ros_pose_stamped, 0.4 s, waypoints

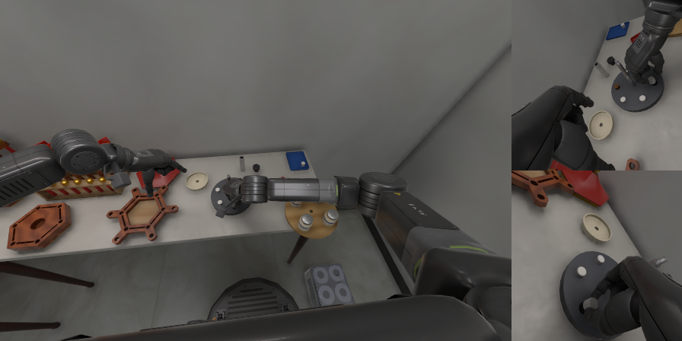R 416 40 49, 0 0 -100, 82 57 0, 5, tips 15 33 124, 15 61 125, 7 45 63, -10 42 56, -22 42 51. L 422 225 203, 0 0 -100, -69 72 0, 72, tips 15 12 123, 15 -106 124, 6 -44 75, -10 -40 66, -22 -39 60. Base. Head -6 50. Camera 73 -6 653, 63 -7 -78, -10 -99 0
right_pose: {position: {x: 0.4162, y: 0.0402, z: 0.0488}, orientation: {x: -0.462, y: -0.887, z: 0.000, w: 0.000}}
right_gripper: {position: 0.0046}
right_thumb: {thumb_x: 0.0152, thumb_y: 0.0333, thumb_z: 0.1242}
right_index: {index_x: 0.0155, index_y: 0.0612, index_z: 0.1249}
right_middle: {middle_x: 0.0068, middle_y: 0.0445, middle_z: 0.0628}
right_ring: {ring_x: -0.0100, ring_y: 0.0423, ring_z: 0.0559}
right_little: {little_x: -0.0220, little_y: 0.0420, little_z: 0.0507}
left_pose: {position: {x: 0.4221, y: 0.2251, z: 0.2034}, orientation: {x: -0.372, y: 0.928, z: -0.001, w: 0.000}}
left_gripper: {position: 0.0722}
left_thumb: {thumb_x: 0.0153, thumb_y: 0.0124, thumb_z: 0.1229}
left_index: {index_x: 0.0150, index_y: -0.1057, index_z: 0.1237}
left_middle: {middle_x: 0.0065, middle_y: -0.0439, middle_z: 0.0745}
left_ring: {ring_x: -0.0101, ring_y: -0.0401, ring_z: 0.0661}
left_little: {little_x: -0.0216, little_y: -0.0387, little_z: 0.0599}
base: {forward: 0.0000, left: 0.0000, turn_left: 0.000}
head: {pan: -0.100, tilt: 0.876}

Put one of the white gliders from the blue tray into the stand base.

right_pose: {position: {x: 0.4150, y: 0.0390, z: 0.0386}, orientation: {x: -0.462, y: -0.887, z: 0.000, w: 0.000}}
right_gripper: {position: 0.0000}
right_thumb: {thumb_x: 0.0161, thumb_y: 0.0432, thumb_z: 0.1213}
right_index: {index_x: 0.0173, index_y: 0.0511, index_z: 0.1215}
right_middle: {middle_x: 0.0068, middle_y: 0.0440, middle_z: 0.0635}
right_ring: {ring_x: -0.0105, ring_y: 0.0418, ring_z: 0.0565}
right_little: {little_x: -0.0214, little_y: 0.0416, little_z: 0.0509}
left_pose: {position: {x: 0.4224, y: 0.2252, z: 0.2032}, orientation: {x: -0.372, y: 0.928, z: -0.001, w: 0.000}}
left_thumb: {thumb_x: 0.0151, thumb_y: 0.0120, thumb_z: 0.1233}
left_index: {index_x: 0.0153, index_y: -0.1050, index_z: 0.1239}
left_middle: {middle_x: 0.0065, middle_y: -0.0439, middle_z: 0.0746}
left_little: {little_x: -0.0213, little_y: -0.0387, little_z: 0.0600}
head: {pan: -0.099, tilt: 0.874}
